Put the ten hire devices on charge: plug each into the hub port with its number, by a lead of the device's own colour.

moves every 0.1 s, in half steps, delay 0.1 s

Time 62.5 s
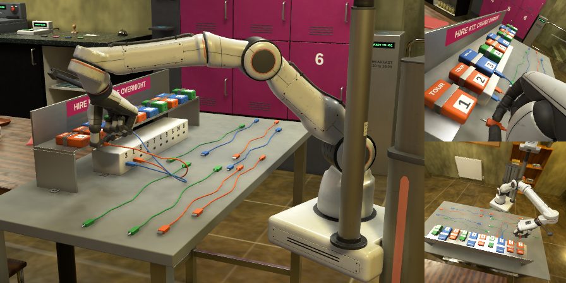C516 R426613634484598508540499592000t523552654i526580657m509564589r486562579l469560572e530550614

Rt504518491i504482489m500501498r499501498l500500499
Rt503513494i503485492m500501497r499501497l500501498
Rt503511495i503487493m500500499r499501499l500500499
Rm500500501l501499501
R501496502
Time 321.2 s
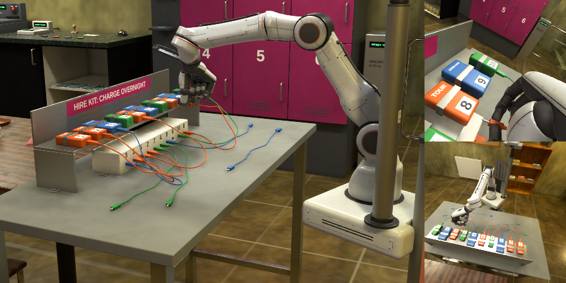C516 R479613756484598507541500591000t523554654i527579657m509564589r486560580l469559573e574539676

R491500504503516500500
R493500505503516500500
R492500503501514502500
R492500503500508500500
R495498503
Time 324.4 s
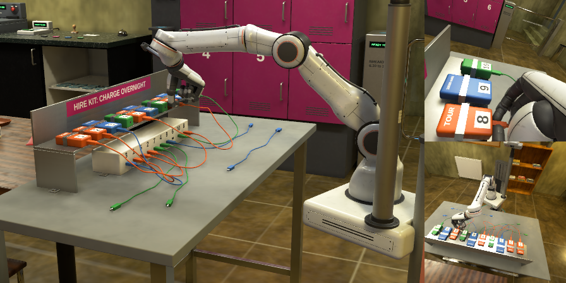C516 R469614760479596519569501573000t518555653i526579657m509564589r485561579l469560572e559553680

R504498499t501500500i500499500
Rt500499500i500501500
R502500499499502498500t500498500i499502500
Rt500498500
Rt501497500i500502500
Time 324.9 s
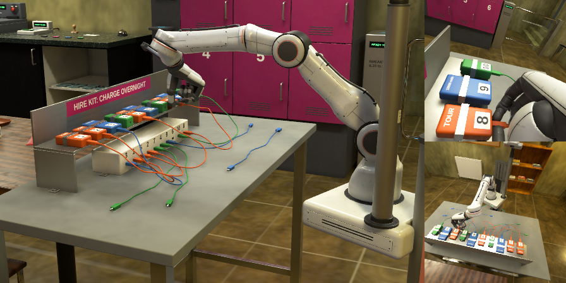C516 R470613760479596519569500573000t517554654i526580658m509564589r485561579l469560572e559552680

Rt504492501i499506499m500499506r500498505l501497503
Rt507490501i499507499m500499508l500498504
Rt508489502i499504500m500499508r501496506l501497508
Rt510489502m500500509r500498507l501500505
R499488496t510489503m500500503r500499506l501500503
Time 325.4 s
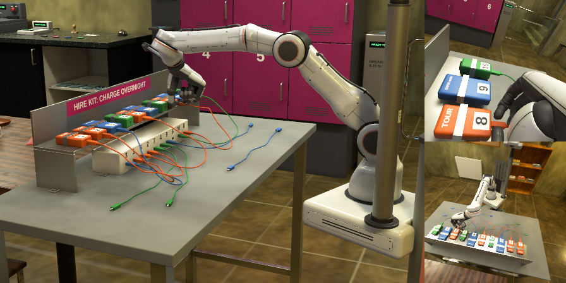C516 R470614760479596519569501573003t519551652i525588657m509563596r486558585l469557577e560552680

R504470492499502496500t511488503m500500503r500500506l501500502
R523452494495508493500t510488503m500500503r500500503l500500502
R552444497492516489500t509488503i500500499r500500503l500500502
R584458519491528487500t500498501m499500503l500500502
R604476544491542491500t495506500m499500503
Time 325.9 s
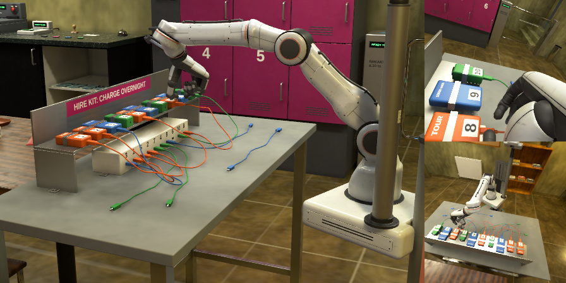C516 R476606759483597517571500570015t531538655i525587657m509562603r486557593l469557582e561550680

R614488564495552496500t494508499
R613496574496554498500t496506499m500500501l501499501
R611500574498554497500i500499500
R609506575498554497500
R607516576499556498500
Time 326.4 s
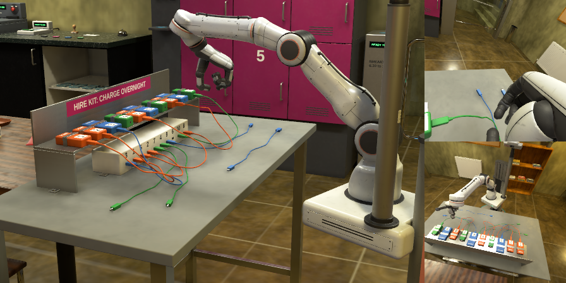C516 R504602775493598517595501533008t525545655i525588656m509562605r486557594l470556584e564553691

R606532574499554498500
R597556568499548498500
R585578558499542498500
R566594544500534497500
R544598528500522497500
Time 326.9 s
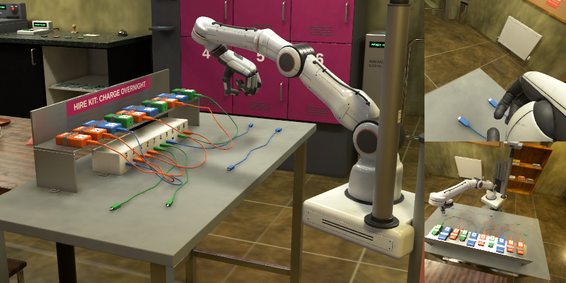C516 R530614794502598517599501487008t525546655i525588657m509562605r486557594l470555584e567565709

R524586513500510497500
R511564505500504500500
R503536500
R502514499
hold
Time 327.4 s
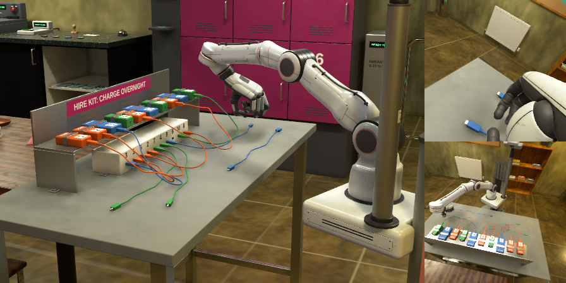C516 R537634798505598517597499476008t525546655i525588657m509562605r486557594l470555584e568569713

hold
hold
hold
R500498497
hold
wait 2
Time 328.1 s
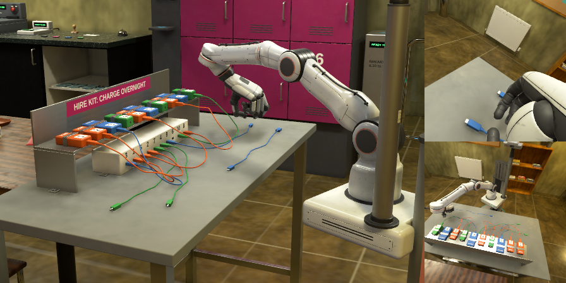C516 R536635798505598517597500476008t525546655i525588657m509562605r486557594l470555584e568569713

R505502507
R506506515
R507514527
R506518533
R506530525500498500500
R505536514
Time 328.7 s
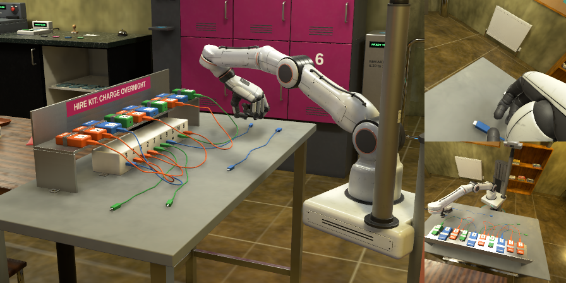C516 R537637802505599517597499476008t525546655i525588657m509562605r486557594l470555584e567576717

R503530505
R501520502
R499510498
hold
Rt500499500
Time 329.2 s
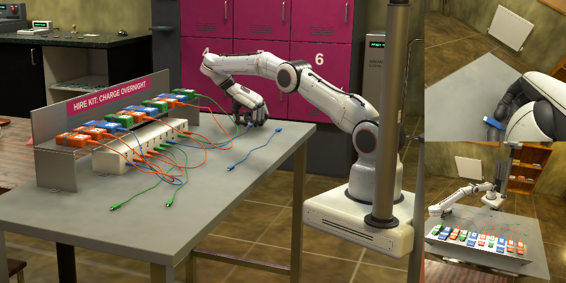C516 R538645806505599517597499477007t525546654i525588657m509562605r486557594l470555584e567579718

Rt500502499i500497499m500500499r500501498l500500499
Rt500505498i501494498m500500495r500500496l501500496
Rt500500501i500499500m500500501r500500501l500500501
R503500498i500502501r500500502
Rt500497501m500500503
Rm500501501
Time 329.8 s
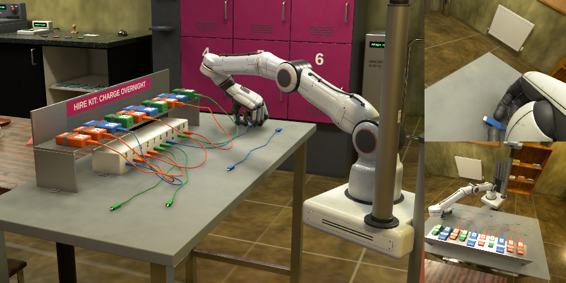C516 R538645805505598517597499477005t525548654i525586656m509561604r486557593l469555584e567578718

Rl501500500
R502498499t500504500i500496500
Rt500505500i500495500
Ri500495500
Rt500503500i501495500
Rt500499500i500498499
